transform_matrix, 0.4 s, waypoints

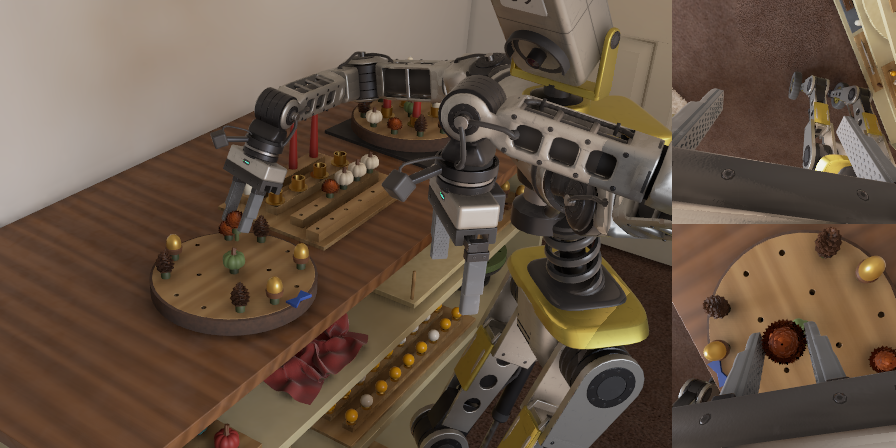R 511 -192 150, 36 21 -91, 50 -87 0, 39. L 296 341 356, 0 0 -100, 0 -100 0, 110. Base. Camera 608 1184 914, -17 -86 -49, -98 18 3
right matrix: 0.789 0.497 0.360 0.511 0.451 -0.868 0.210 -0.192 0.417 -0.003 -0.909 0.150; gripper: 0.039
left matrix: 1.000 0.000 0.000 0.296 0.000 -1.000 0.001 0.341 0.000 -0.001 -1.000 0.356; gripper: 0.110
base: 0.000 0.000 0.000

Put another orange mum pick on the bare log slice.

right matrix: 0.788 0.497 0.364 0.578 0.450 -0.868 0.211 -0.097 0.421 -0.002 -0.907 0.114; gripper: 0.000
left matrix: 1.000 0.000 0.000 0.296 0.000 -1.000 0.000 0.341 0.000 0.000 -1.000 0.356
